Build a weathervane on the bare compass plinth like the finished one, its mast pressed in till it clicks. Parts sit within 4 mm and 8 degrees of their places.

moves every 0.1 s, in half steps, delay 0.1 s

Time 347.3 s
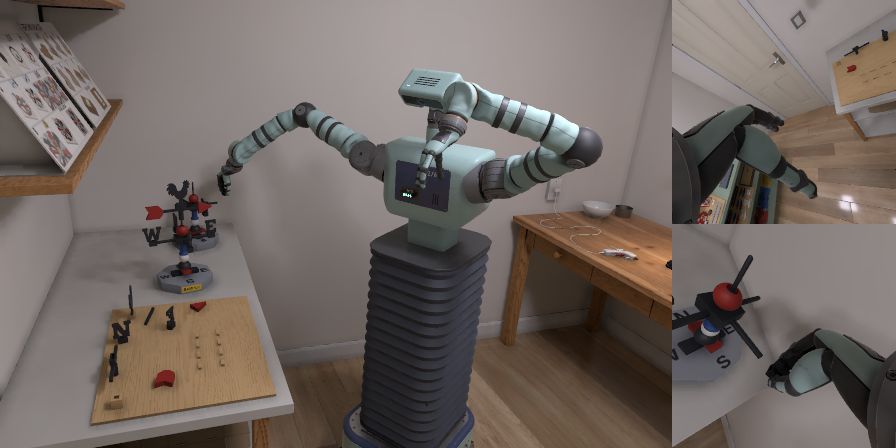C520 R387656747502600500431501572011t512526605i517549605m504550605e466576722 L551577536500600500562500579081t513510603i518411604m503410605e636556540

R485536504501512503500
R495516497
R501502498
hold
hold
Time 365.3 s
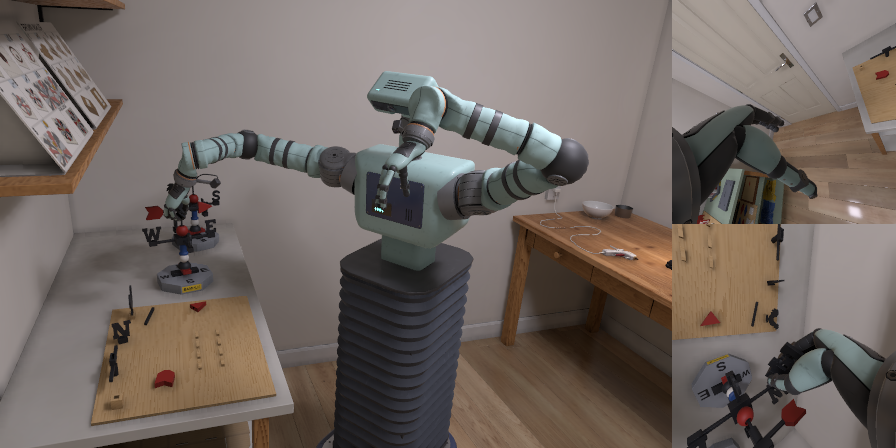C520 R386627604495577563436546439011t513528605i518550606m504552605e426586660 L526577498500600500562500579081t513510603i518411604m503410605e611557503

R504472536519470489500
R506472537519470489500
R506470537519472489500
R504470536517472488500
R504470536518470487500
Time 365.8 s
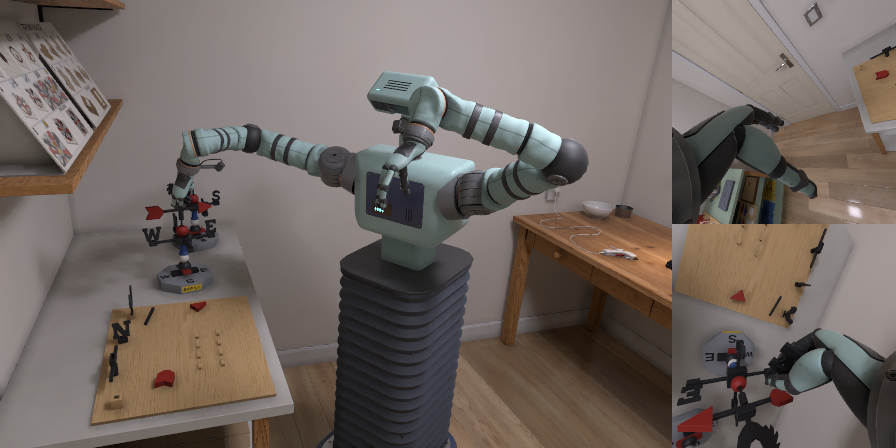C520 R387619615482566573462564433011t513528605i518550606m504552605e429582666 L526577498500600500562500579081t513510603i518411604m503410605e611557503

R506472537518470487500
R505472538517470488500t502518494
R505472538517470488500
R505472538517472488500
R507472539518472487500
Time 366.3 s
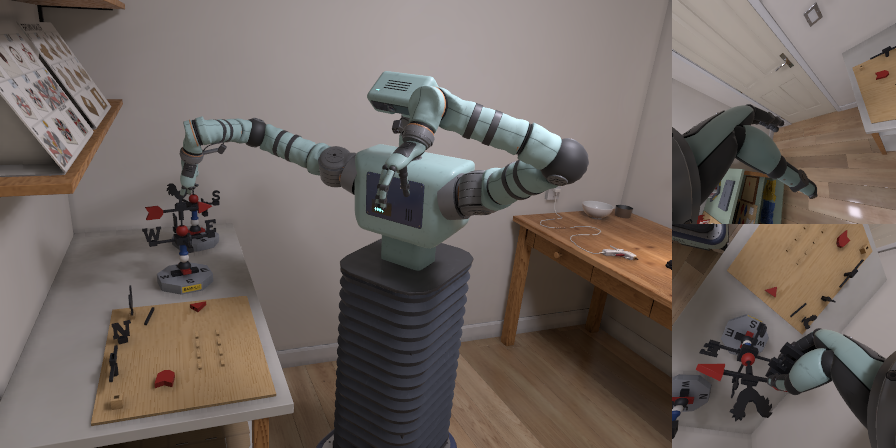C520 R387613624469557576487577437011t513528605i518550606m504552605e431578670 L526577498500600500562500579081t513510603i518411604m503410605e611557503

R507474539516470486500
R504474540516470486500
R505476543516472486500
R505478543516472486500
R504478545514470485500
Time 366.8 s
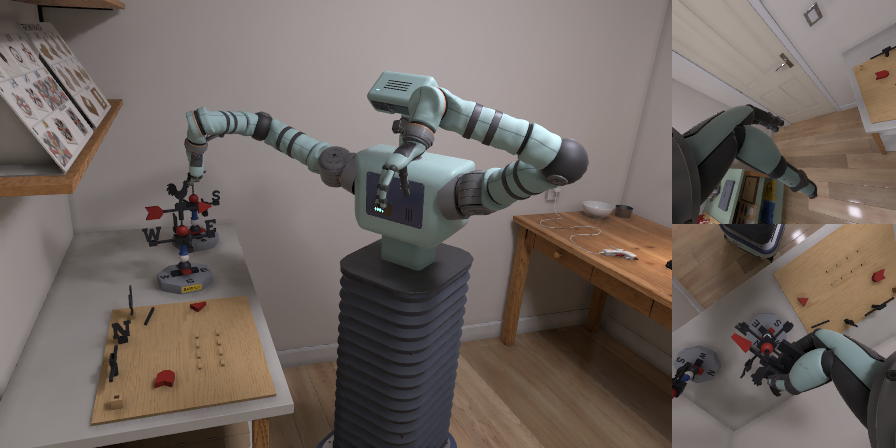C520 R388606635454551573515585450011t513528605i518550606m504552605e436574676 L526577498500600500562500579081t513510603i518411604m503410605e611557503

R503480547514472485500
R505482547514472485500
R505486547515472483500
R505488547513472482500
R502490544513474484500
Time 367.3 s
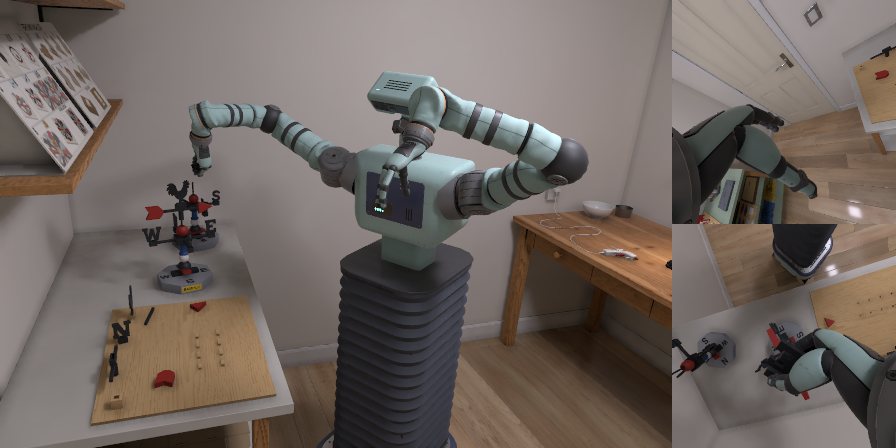C520 R388602649442550564542586472011t513528605i518550606m504552605e444568683 L526577498500600500562500579081t513510603i518411604m503410605e611557503

R503494538511480488500
R503496521506488492500
R503496508t501518494
hold
hold
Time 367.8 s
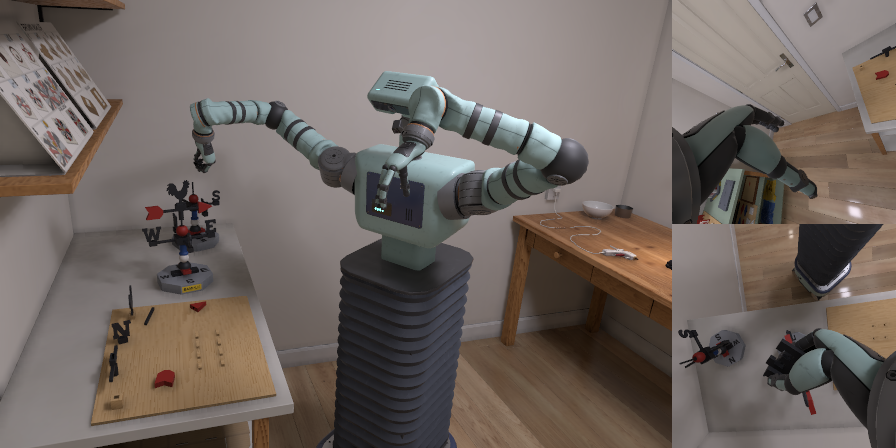C520 R388601654439551561551584481011t513528605i518550606m504552605e446566685 L526577498500600500562500579081t513510603i518411604m503410605e611557503

hold
B499494500
B496484500
B493473500
B491463500
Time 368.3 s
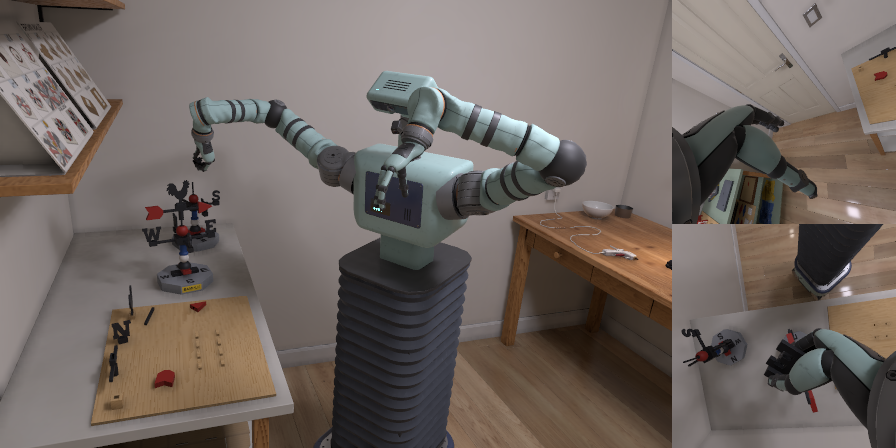C520 R385600657439550561550585481011t512528605i518550606m504552605e442566690 L524578502499600501562500579081t513510603i518411604m503410605e607557508

B489454500
B487447499
B485441499
B485438500
B485437500
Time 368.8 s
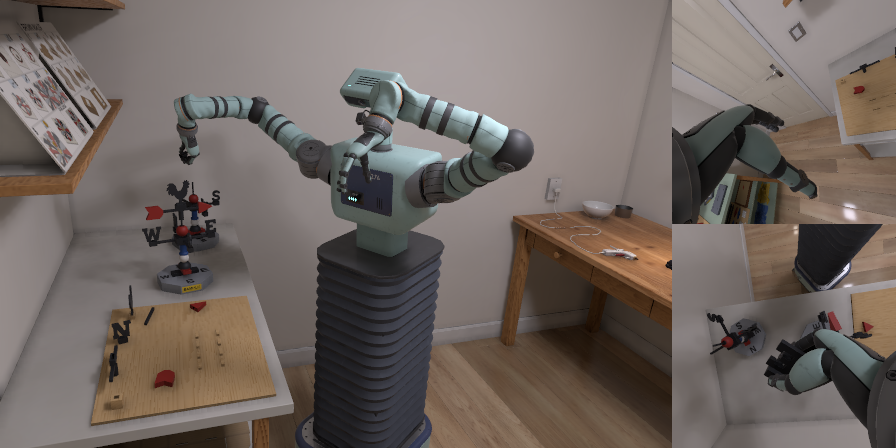C520 R365601684439551561550584480011t512528605i518550606m504552605e424566715 L503577528500600500562500579081t513510603i518411604m503410605e588557532

B485439500
B485442499
B487447499
B489454500
B491463500
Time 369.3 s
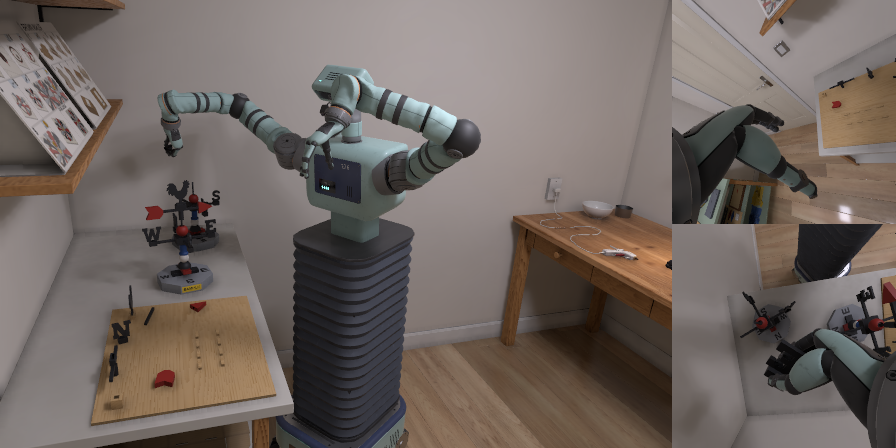C520 R347602708439551561551584480011t512528605i518550606m504552605e407566736 L484577552500600500562500578081t513510603i518411604m503410605e571557553

B493473500
B496484500
hold
hold
hold
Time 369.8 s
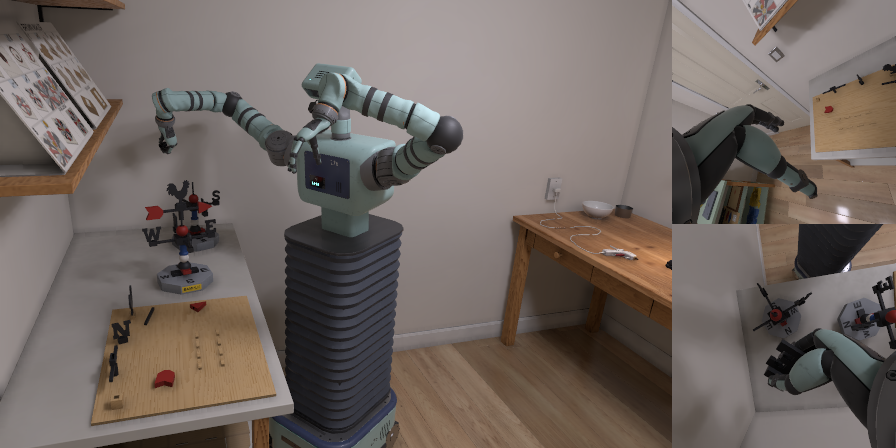C520 R340602716439551561550584480011t512528605i518550606m504552605e399566746 L478577560500600500562500578081t513510603i518411604m503410605e564557564

hold
hold
R496500525504490493500
R500500540507482486500
R503500547509476482500 L504498500
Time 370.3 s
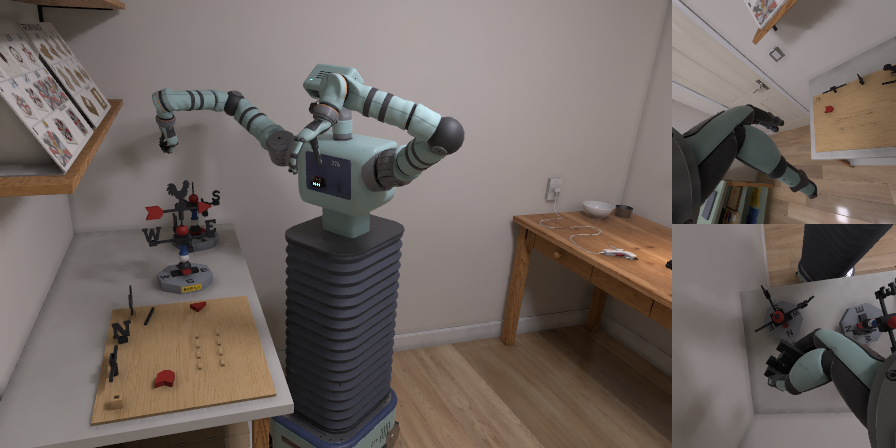C520 R340602719438552558556582486011t512528605i518550606m504552605e401565747 L478577559500600500562500578081t513510603i518411604m503410605e563557563

R503502547512474481500
R502504548511474479500
R502508550510474476500
R499514551510474476500
R499518551509474478500
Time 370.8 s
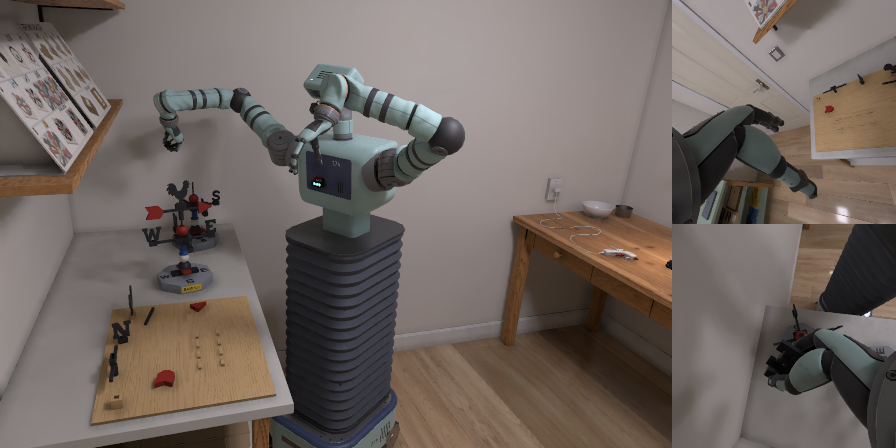C520 R340605732436561547573568510011t512528605i518550606m504552605e406563751 L479577559500600500562500578081t513510603i518411604m503410605e563557563

R500520549508476475500
R501522547508476475500
R501528543506476474500
R502534541505476473500
R501538538505478473500
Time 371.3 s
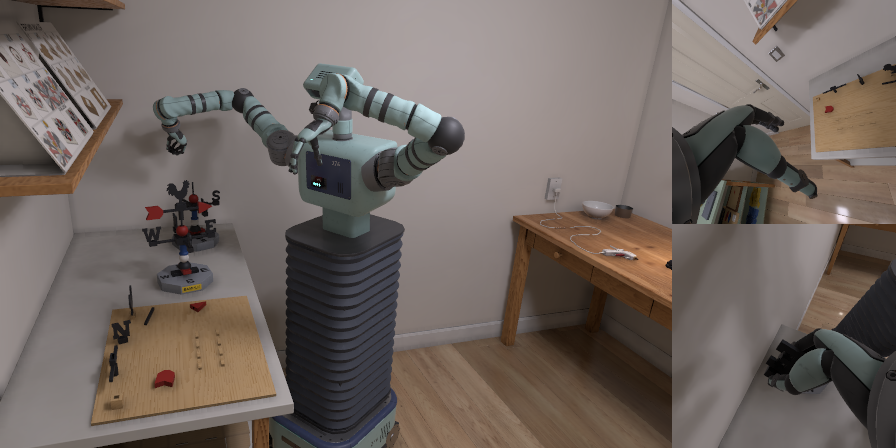C520 R340613743442572538582550530011t512528605i518550606m504552605e408564753 L479577559500600500562500578081t513510603i518411604m503410605e563557563

R501540534503478472500
R503546530501478471500
R503550526501480471500
R503552521499480470500
R504554518499480470500
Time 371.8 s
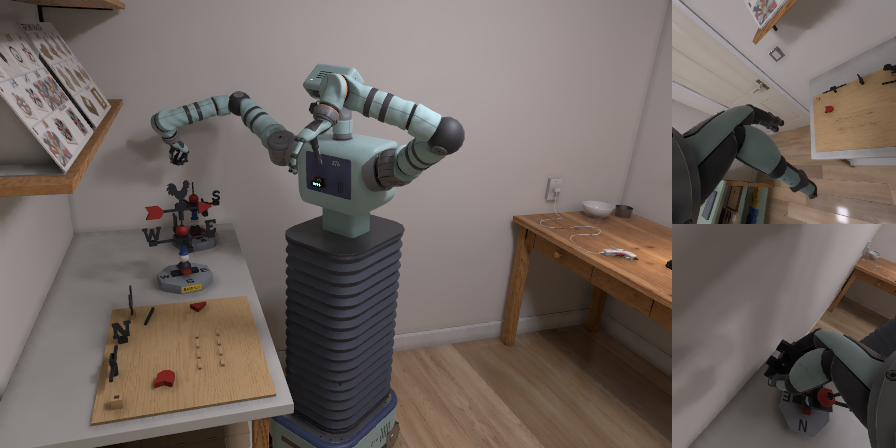C520 R340627752457586529584526547011t512528605i518550606m504552605e405567752 L479577559500600500562500578081t513510603i518411604m503410605e563557563

R504560513497482471500
R504562509495484470500
R506560505494484472500
R506556501494486477500
R505548498494490481500
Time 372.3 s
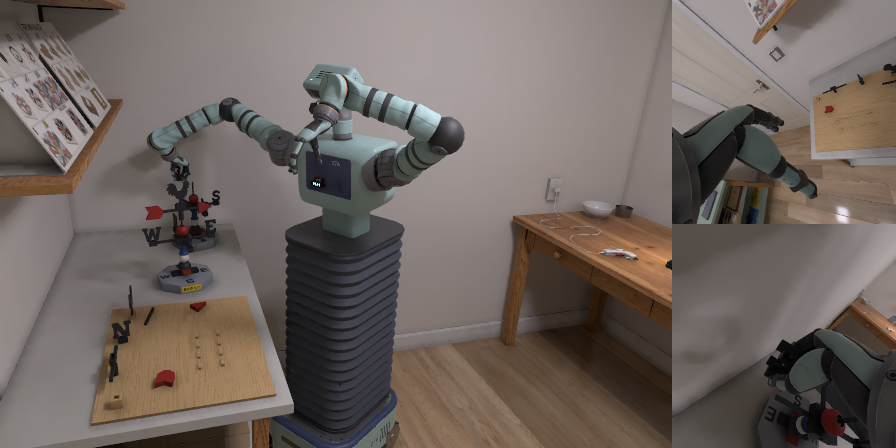C520 R341645754479596519580505560011t512528605i518550606m504552605e397572747 L479577559500600500562500578081t513510603i518411604m503410605e563557563

R505534498496492487500
R505516498497496492500
hold
hold
hold
hold
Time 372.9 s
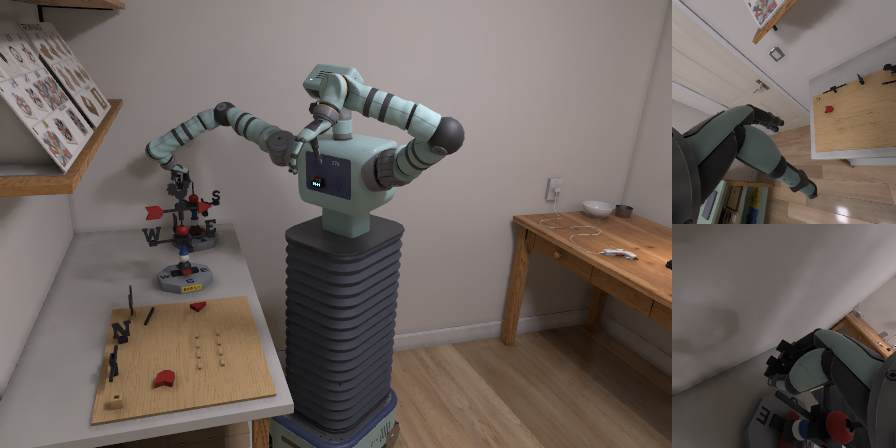C520 R342652753487598516577500564011t512528605i518550606m504552605e393576744 L479577559500600500562500578081t513510603i518411604m503410605e563557563

R503510499502502501500
R503526499504506502500
R503534499504508502500
R503534499504506502500
R504532497504506502500
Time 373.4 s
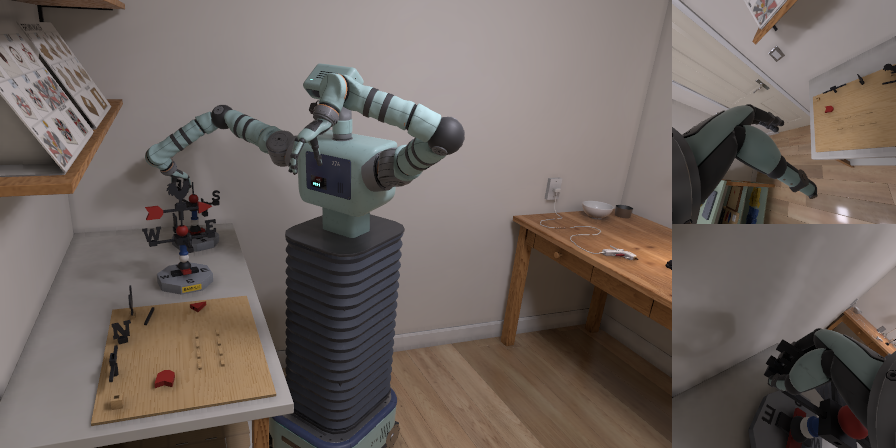C520 R342658753487597518580499561011t512528605i518550606m504552605e391578742 L479577559500600500562500578081t513510603i518411604m503410605e563557563

R506526496504506502500
R510514494
R512504490t503518493
R512498490500500500500
R509496491
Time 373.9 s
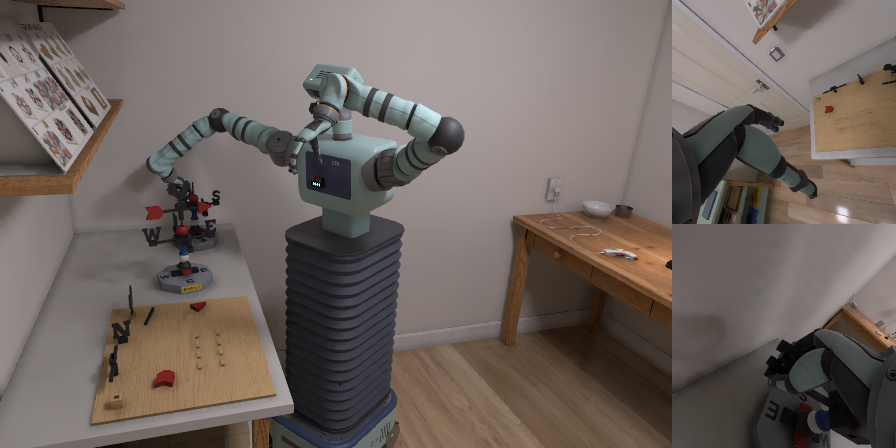C520 R343664752487597521581498558011t513528605i518550606m504552605e389581740 L479577559500600500562500578081t513510603i518411604m503410605e563557563

R508496493
R504494496
R504494497
R504496500
R506498501
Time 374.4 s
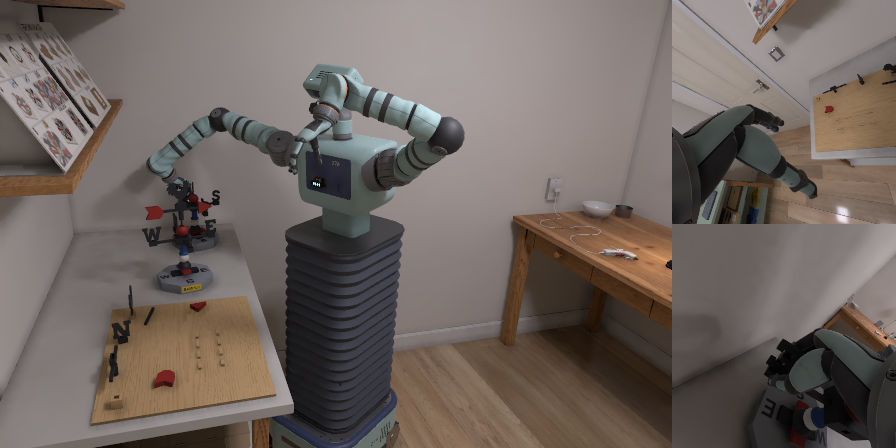C520 R344663750487597521581498558011t513528605i518550606m504552605e389580740 L479577559500600500562500578081t513510603i518411604m503410605e563557563

hold
R504498497
hold
R504494497
hold
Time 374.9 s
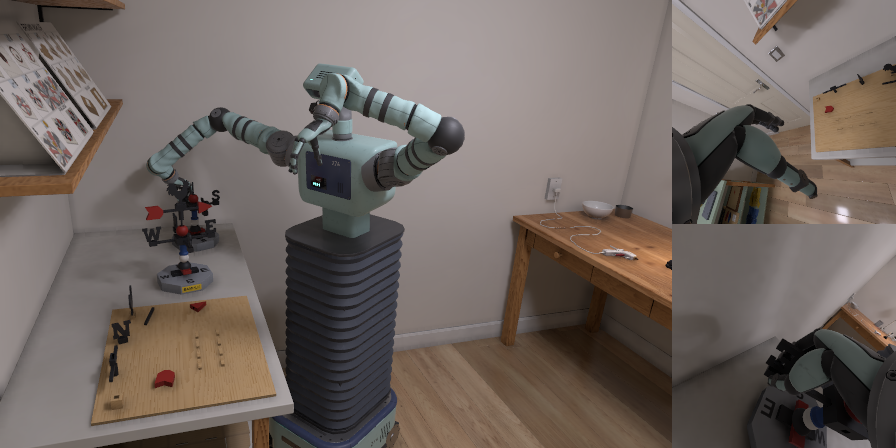C520 R344663750487597521581498558011t513528605i518550606m504552605e389580740 L479577559500600500562500578081t513510603i518411604m503410605e563557563

hold
R504498500
hold
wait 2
R506496496
R509494491501498498500
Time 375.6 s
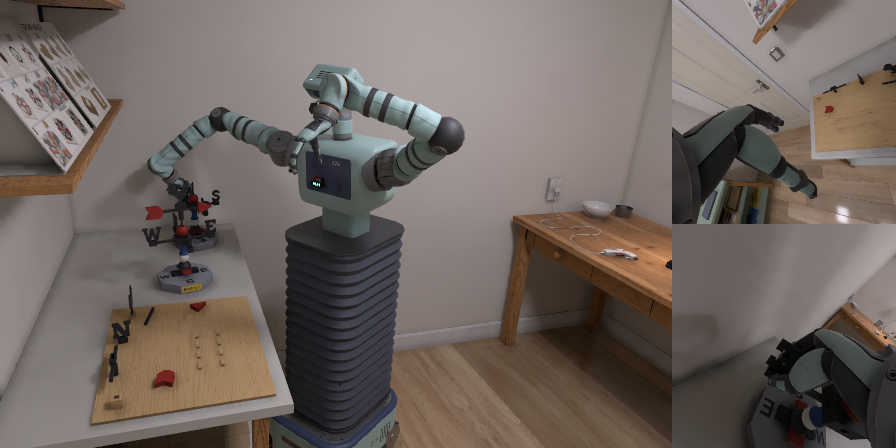C520 R345663749487597521581498558011t513528605i518550606m504552605e389580741 L479577559500600500562500578081t513510603i518411604m503410605e563557563

R512494490
R512496490
R511496492501498498500
R509496491
hold
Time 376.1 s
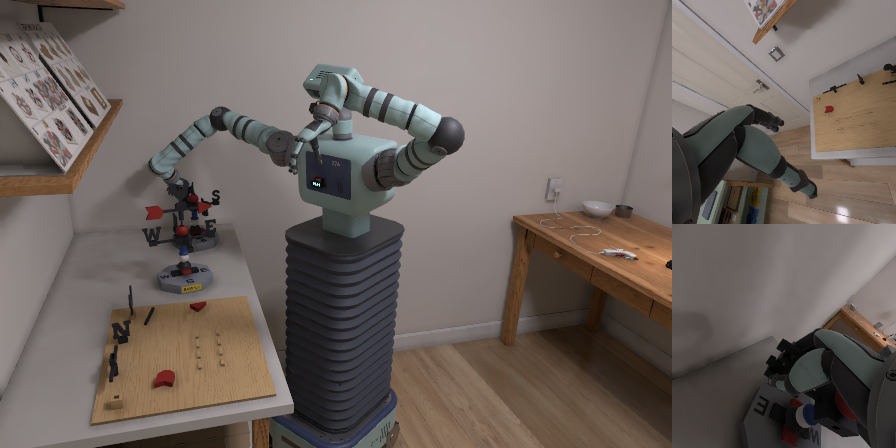C520 R347663747488597521580497559011t513528605i518550606m504552605e390580741 L479577559500600500562500578081t513510603i518411604m503410605e563557563

R504498497
Rt501518494
R505496498
Rt500513496i499489496m500497499
Rt500505499i499496499m500499500
Rt500499500i500501500m500501500
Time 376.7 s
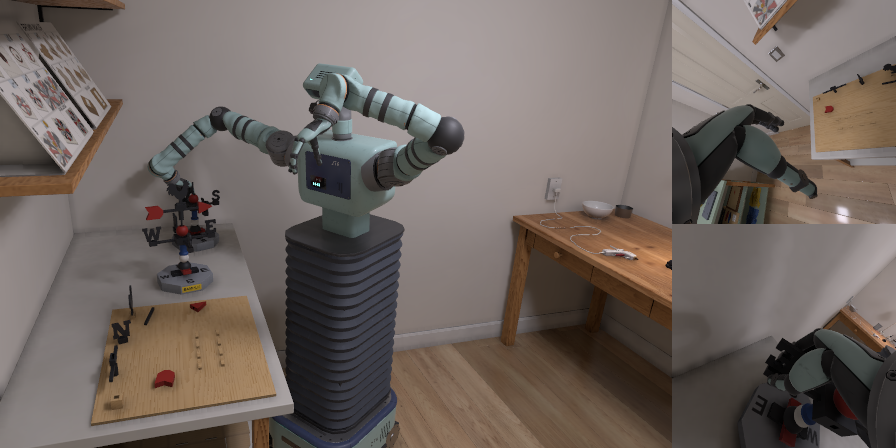C520 R347663746489597522580496559012t513527605i518550606m504552605e390580741 L479577559500600500562500578081t513510603i518411604m503410605e564557563

Ri500502500m500501500
Rt500499500i500502500m500502500
Rt500498500i500502500m500503500
Rt500495500i500507500m500506500
Rt499493499i500508499m500507499
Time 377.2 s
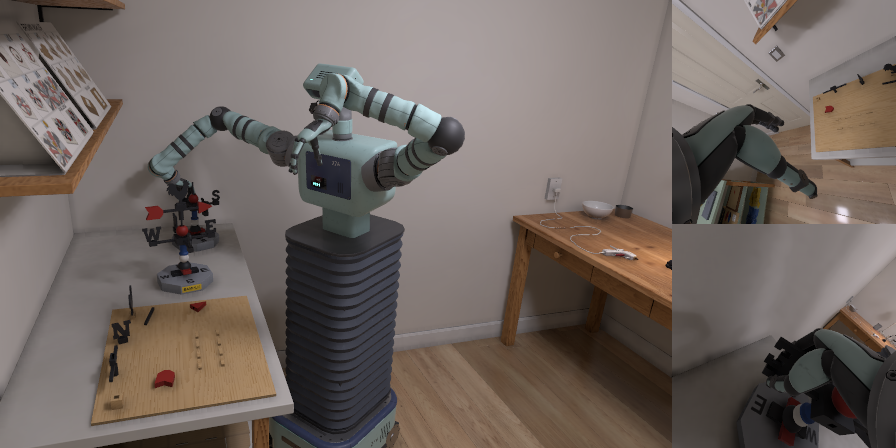C520 R347663746489597521580496559017t514525605i518554606m504555606e390580741 L479577559500600500562500578081t513510603i518411604m503410605e563557563

Ri500506499m500504499
Rm500502500
hold
hold
R502492501
R502476501
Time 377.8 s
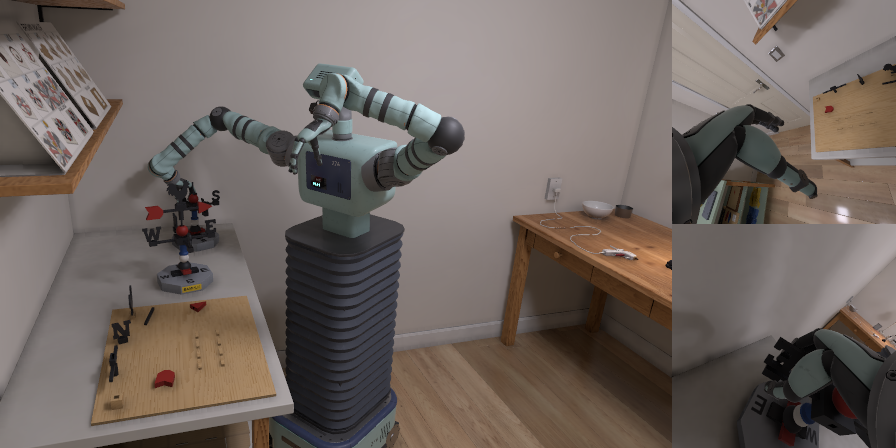C520 R347663746489597521580496559029t513518604i518560605m503560605e390580741 L479577559500600500562500578081t513510603i518411604m503410605e563557563

R504456502
R504438500
R504426500
R504420502498504504500
R503420499495508509500
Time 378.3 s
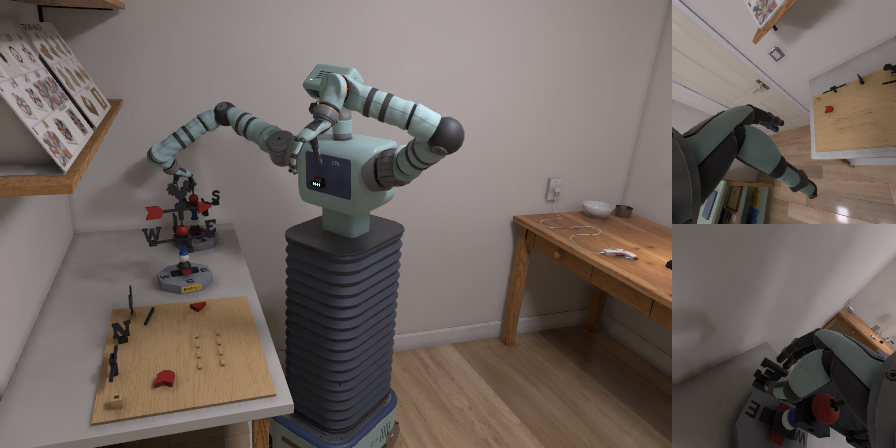C520 R347651746488597521580497559029t513518604i518560605m503560605e394575744 L479577559500600500562500578081t513510603i518411604m503410605e563557563

R504430497495514515500e529484526
R504440496492520521500
R505448494490524524500
R506450492489524526500
R505452485489524526500
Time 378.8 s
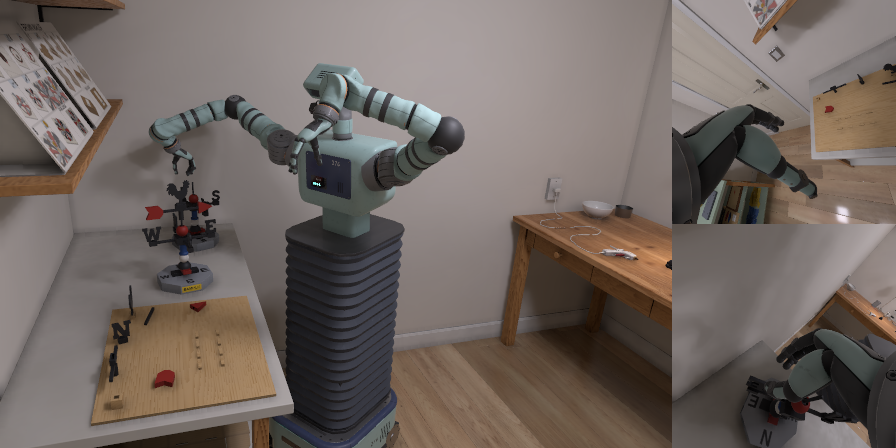C520 R347633745476595518587514547029t513518604i518560605m503560605e402570751 L479577559500600500562500578081t513510603i518411604m503410605e563557563

R505456480492524525500
R505462476494524526500
R505470469494524526500
R503478463492526525500
R504484462492526525500
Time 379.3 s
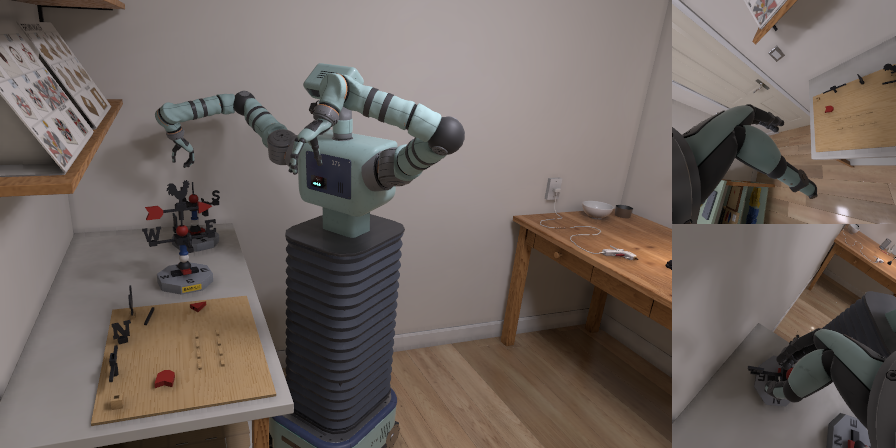C520 R347622738455587519588541522029t513518604i518560605m503560605e410566755 L479577559500600500562500578081t513510603i518411604m503410605e563557563

R503492459495524524500
R504500457495526524500
R503506459496526525500
R503508459496526525500
R502510461495526524500
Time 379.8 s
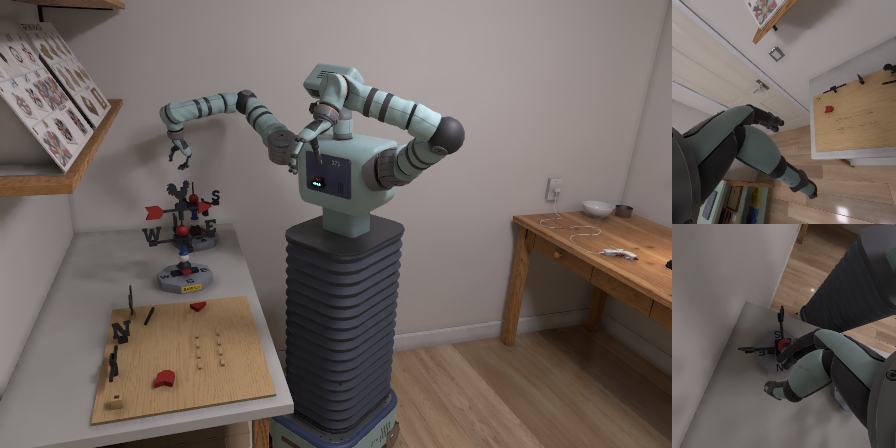C520 R347622727441575529578562498029t513518604i518560605m503560605e410566755 L479577559500600500562500578081t513510603i518411604m503410605e563557563

R502512461497526523500
R502514461497528523500
R499514462497528523500
R499514462498528521500
R499514462498528521500
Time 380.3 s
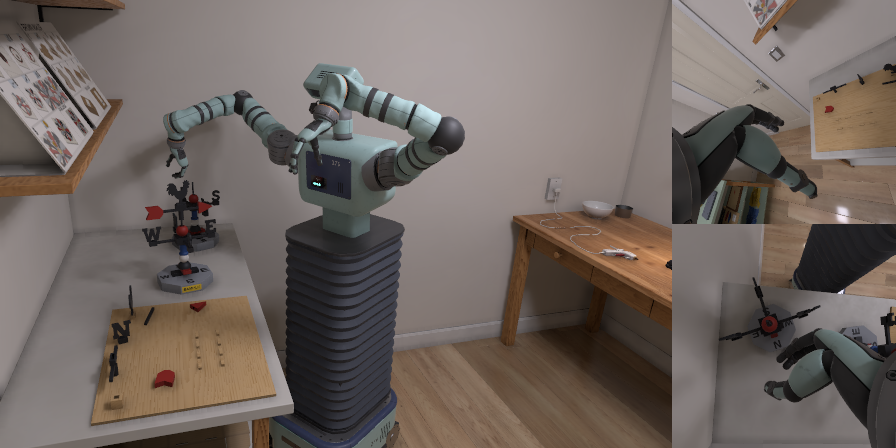C520 R346625717435563542562576480029t513518604i518560605m503560605e406566753 L479577559500600500562500578081t513510603i518411604m503410605e563557563

R497512461498528521500
R496510460498530521500
R496506460499530520500
R494502459499530520500
R491494460499530520500
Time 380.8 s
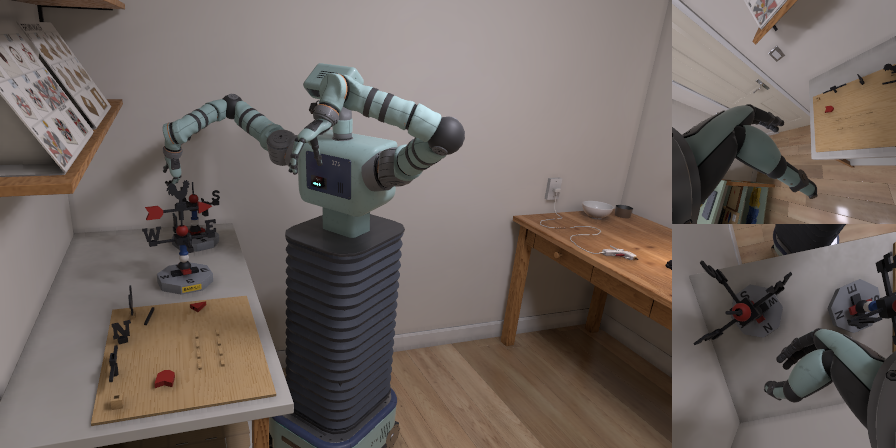C520 R345629706438551560538586466029t513518604i518560605m503560605e398569746 L479577559500600500562500578081t513510603i518411604m503410605e563557563

R490486461499532520500
R489478465499532520500
R487470469498532517500
R487466473498532517500
R488464474498532517500
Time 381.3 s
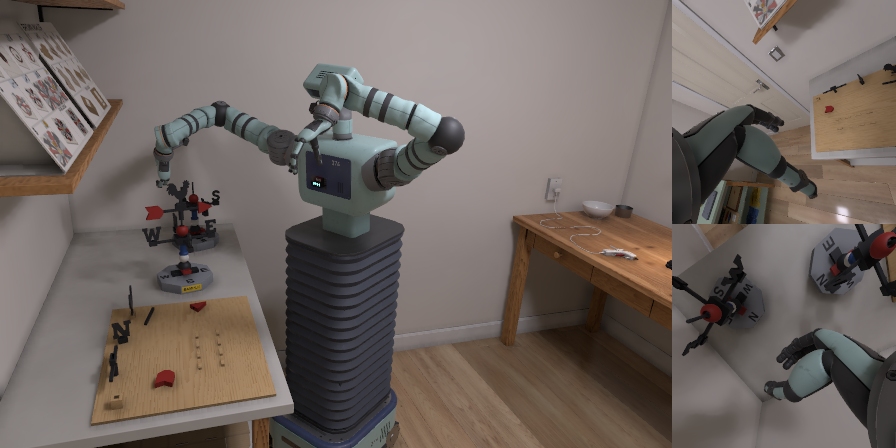C520 R341624696453541578508590457029t513518604i518560605m503560605e387576735 L479577559500600500562500578081t513510603i518411604m503410605e563556563

R488464471496532516500
R488470471496532516500
R491484469497528514500
R495496470496524512500
R500498482498514508500
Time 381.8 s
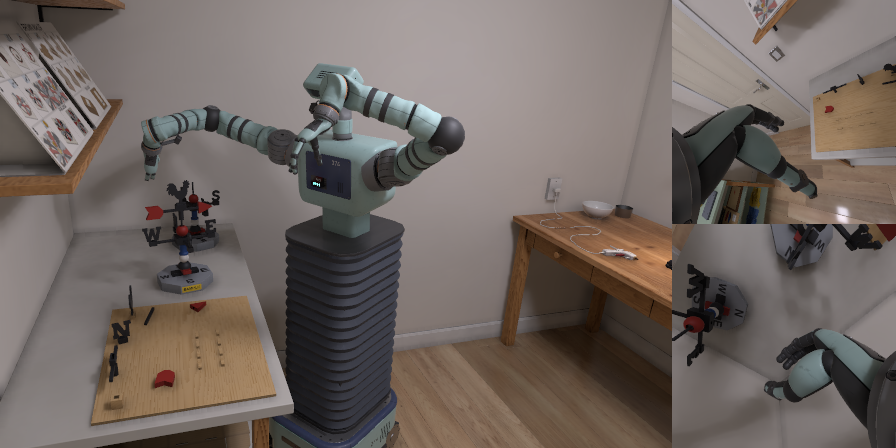C520 R338618688472538588482588456029t513518604i518560605m503560605e382578724 L479577559500600500562500578081t513510603i518411604m503410605e564556564

hold
hold
hold
hold
R502498501
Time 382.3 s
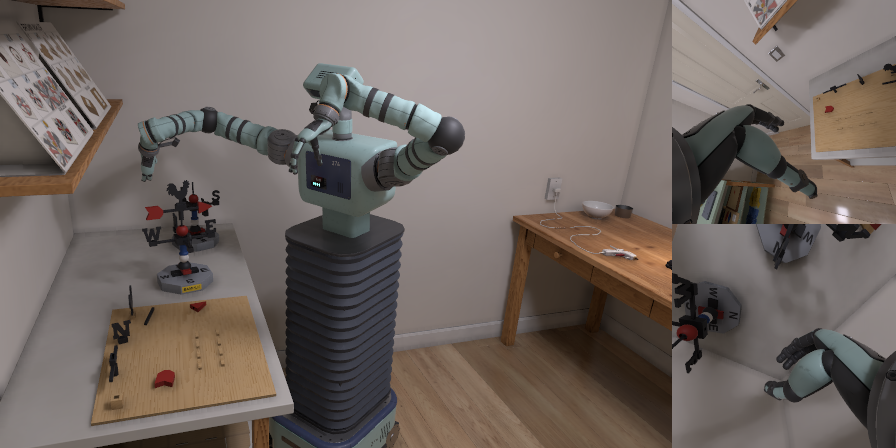C520 R338618687474538589478587457029t513518604i518560605m503560605e381579723 L479577559500600500562500578081t513510603i518411604m503410605e564556564

B502502500
B506509500
B512519500
B519528499
B525537499
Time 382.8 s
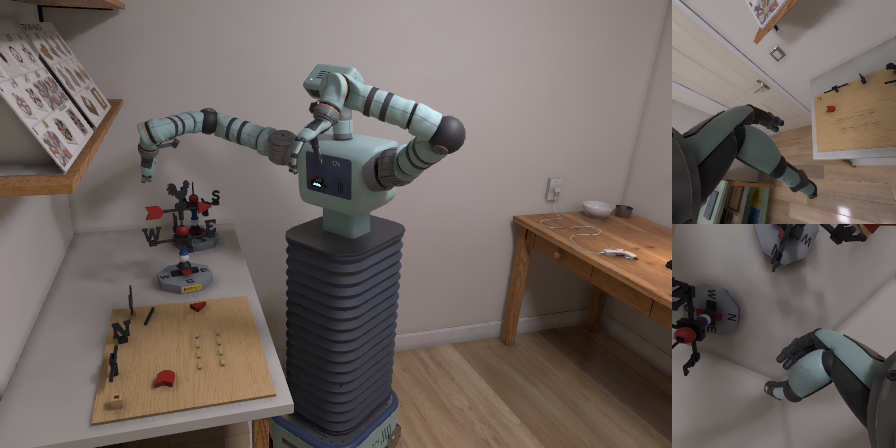C520 R339619682475539589479587456029t513518604i518560605m503560605e384579714 L480577554500600500562500578081t513510603i518411604m503410605e567557555

B529544500
B533549500
B535551499
B536553499
B535552499
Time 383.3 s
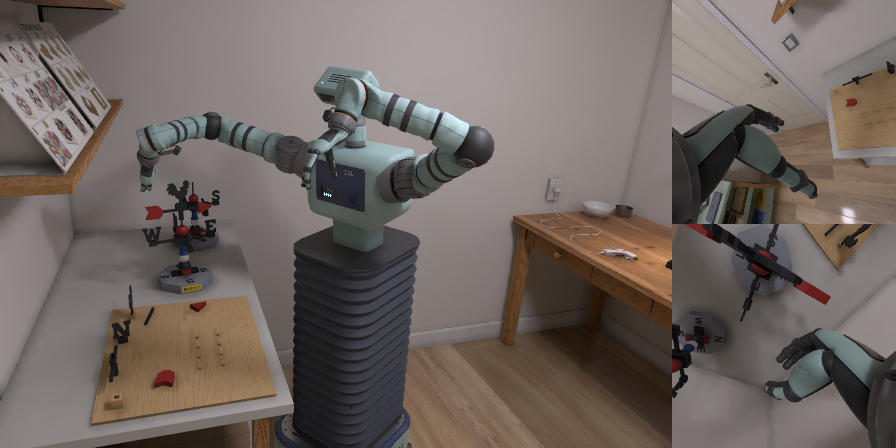C520 R348618654475538589478588457029t513518604i518560605m503560605e392579691 L489578526500600500562500578081t513510603i518411604m503410605e574557531

B534550499
B531546500
B527540500
B522532500
B516524500
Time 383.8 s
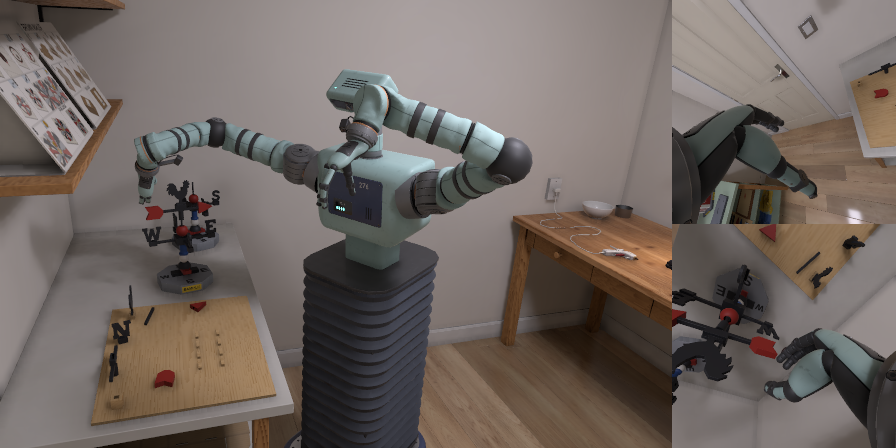C520 R359618621475537589478588457029t513518604i518560605m503560605e403579658 L499578493500600501562500578081t513510603i518411604m503410605e584556497

B509514500
hold
hold
hold
hold
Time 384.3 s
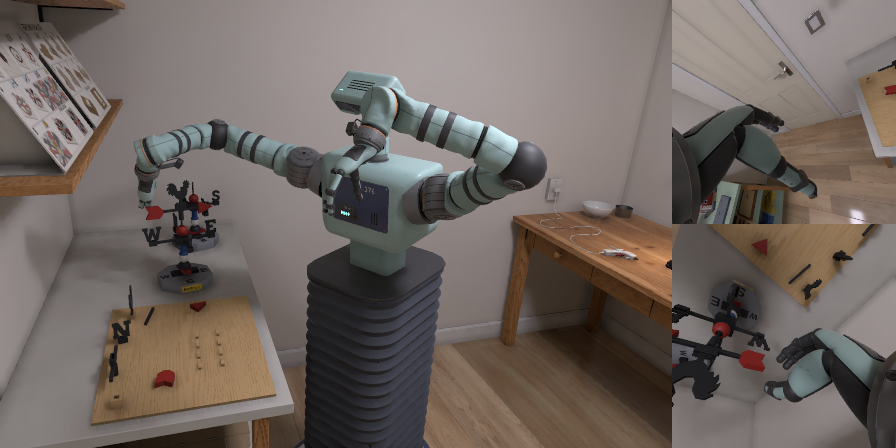C520 R360618617475538589478587457029t513518604i518560605m503560605e404578654 L501577488500600500562500578081t513510603i518411604m503410605e585556493

hold
hold
hold
hold
hold
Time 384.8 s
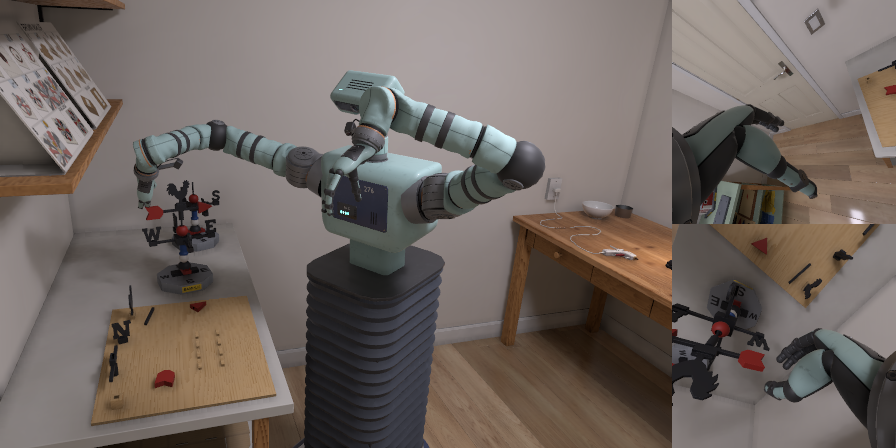C520 R360618616475538589478588457029t513518604i518560605m503560605e404579653 L500578488500600500562500578081t513510603i518411604m503410605e585557493

hold
R501508489497512505500t500503500i500497500m500496500
R502520474495522511500t500504500i500496500
R501528467494528512500t500504500i500496500m500496500
R503534468493532514500t500503500i500498500m500499500
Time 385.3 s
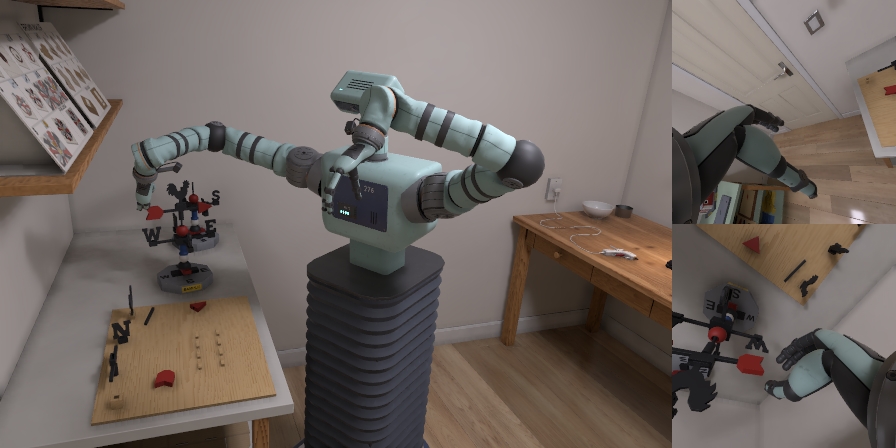C520 R360621614481539590471586457025t513520604i518558605m504558605e403580650 L500577489500600500562500578081t513510603i518411604m503410605e585556493

R503536472490532515500t500500501i500499500m500499500
R504536475487530516500t500502500i500498500m500499500
R505540476487530516500t500508498i500494499m500496499
R507542477487530516500t500501500i500499500m500499500
R506542474485528517500i500501500m500501500
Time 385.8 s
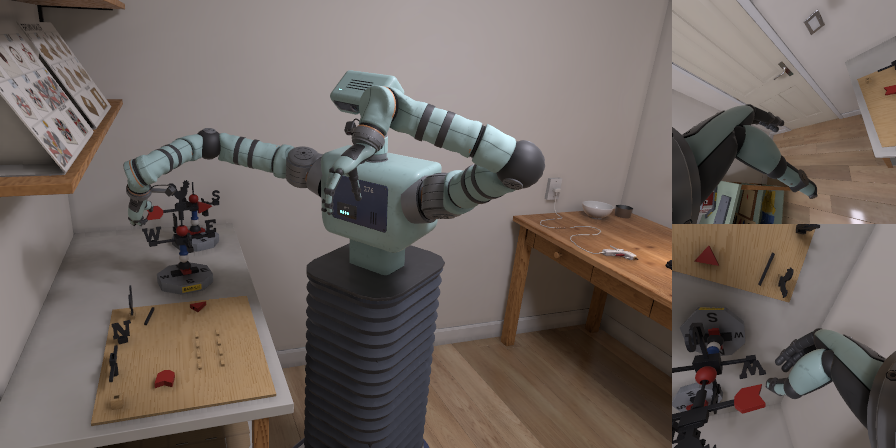C520 R361633605504547588445575463015t513526604i518553605m504554605e399585641 L500577489500600500562500578081t513510603i518411604m503410605e585556493

R506542474484526519500
R507546477484526519500
R506548479483526520500
R506548479484524523500
R508550479484522523500
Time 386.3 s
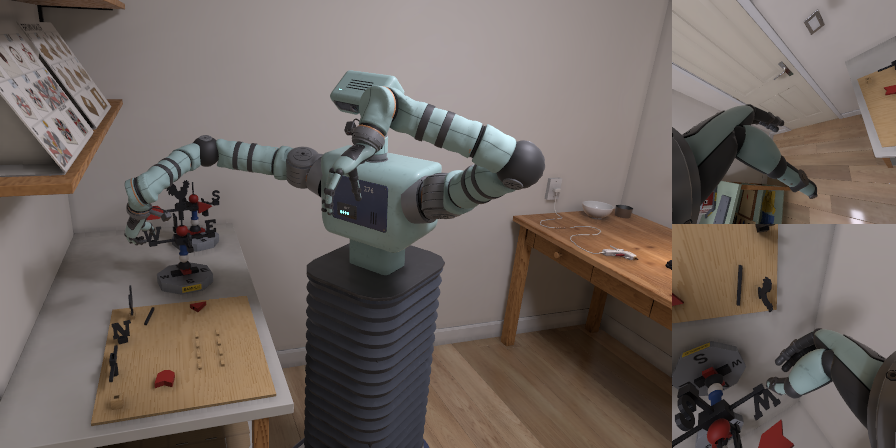C520 R362647598516561578424558470020t513524605i518555605m504556605e398590638 L500577488500600500562500578081t513510603i518411604m503410605e585556493

R510554480483522525500
R510556480485520526500
R508558479486518529500
R510562480486516529500
R511568483486514531500
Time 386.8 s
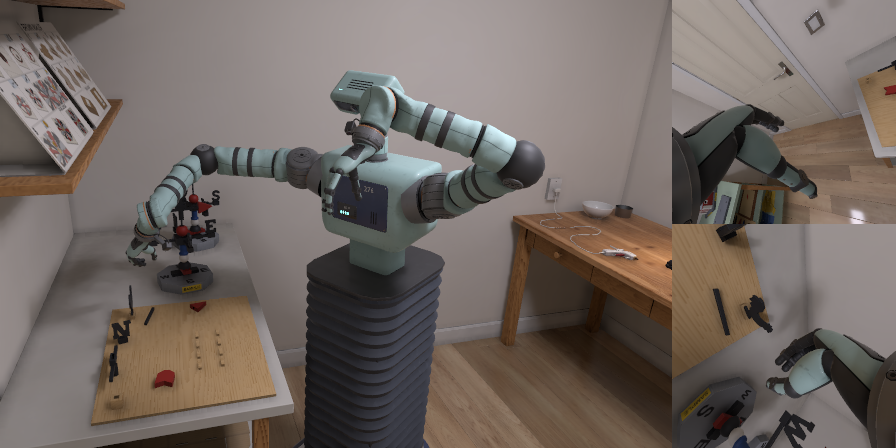C520 R364662592514574566409536479020t513524605i518555605m504556605e398595636 L500577488500600500562500578081t513510603i518411604m503410605e585556493

R510570485488514532500
R509570487490512529500
R506566492493510528500
R504552496495508522500
R504538497497504514500
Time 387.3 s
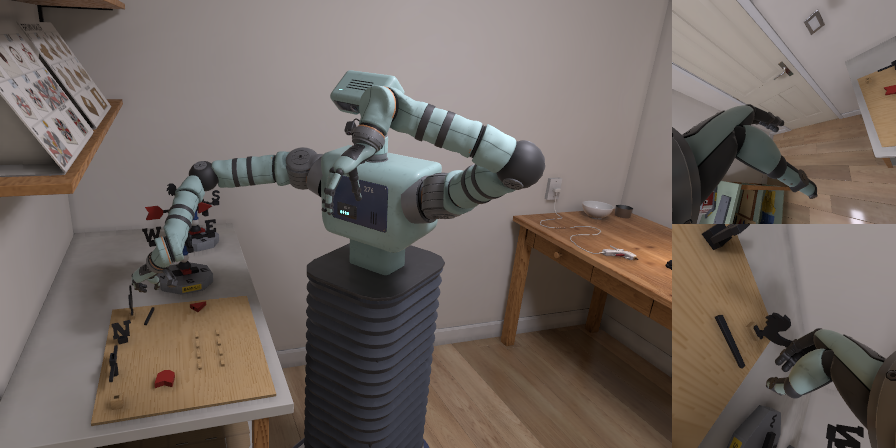C520 R365684588499582558401505490020t513523605i518555605m504556605e399609629 L500577488500600500562500578081t513510603i518411604m503410605e585556493

R503520499498502508500
hold
hold
hold
Rt500499500i500502501m500499500
Rt500492501i499510502m500494497
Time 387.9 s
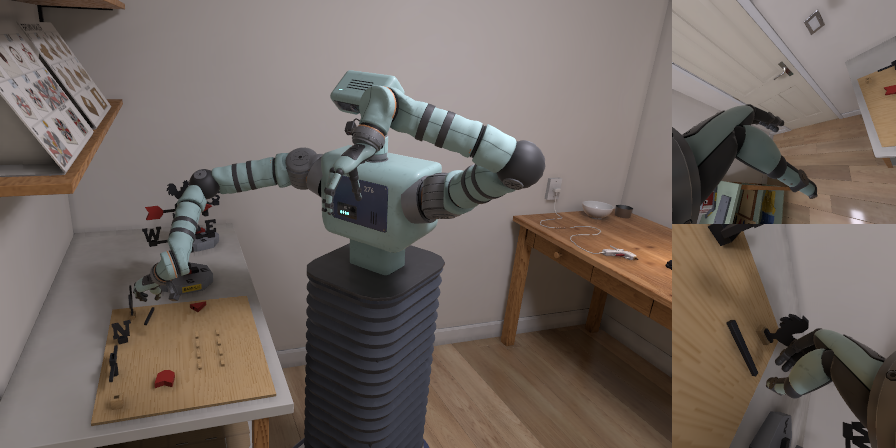C520 R365688587495582557400500491020t513523605i518555605m504556605e399611628 L500577488500600500562500578081t513510603i518411604m503410605e585556493

Rt500481502i497522502m501484481
Rt500471500i497526500m501482467
Rt500475498i496523496m501487466
Rt500482497i498514497m501496475
Ri498507498
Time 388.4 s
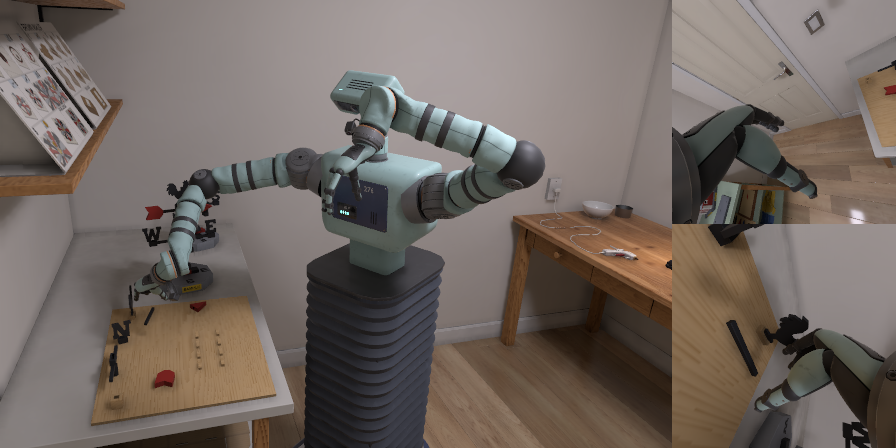C520 R365688587495582557400500491054t513494604i514585605m505536568e399611628 L500577488500600500562500578081t513510603i518411604m503410605e585556493

hold
Ri499502499
hold
hold
hold
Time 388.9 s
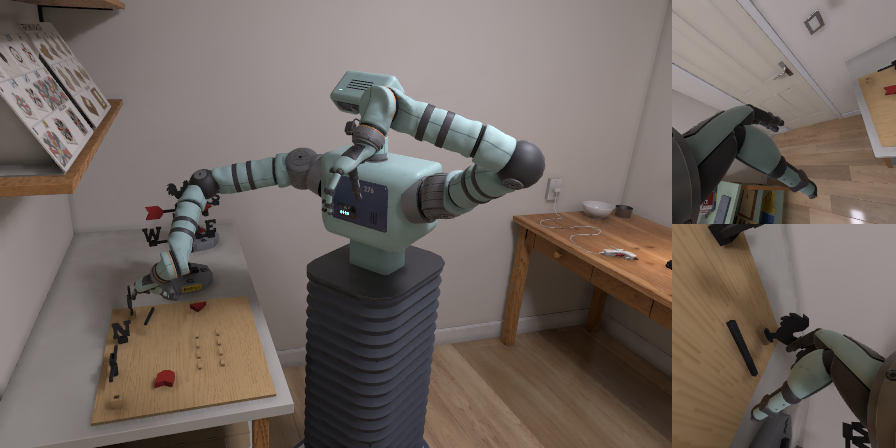C520 R365688587495582557400500491061t513490603i513589604m505537563e399611628 L500577488500600500562500578081t513510603i518411604m503410605e585556493

hold
hold
hold
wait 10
Rt500504501i500496501
Rt500509500i500489498
